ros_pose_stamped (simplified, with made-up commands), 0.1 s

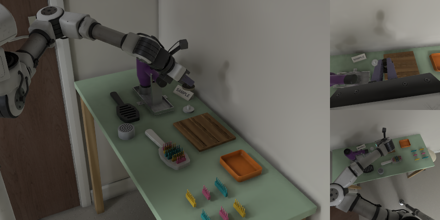R 793 -184 188, 71 -14 -69, -19 -98 0, 12. Base. Camera -103 -955 829, 60 59 -54, 70 -71 0
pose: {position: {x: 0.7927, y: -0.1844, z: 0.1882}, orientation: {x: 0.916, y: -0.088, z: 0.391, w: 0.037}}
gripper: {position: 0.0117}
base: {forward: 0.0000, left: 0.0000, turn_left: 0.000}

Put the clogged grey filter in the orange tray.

pose: {position: {x: 0.7803, y: -0.2429, z: 0.1664}, orientation: {x: 0.912, y: -0.114, z: 0.390, w: 0.048}}
gripper: {position: 0.0079}
base: {forward: -0.0002, left: 0.0001, turn_left: 0.000}
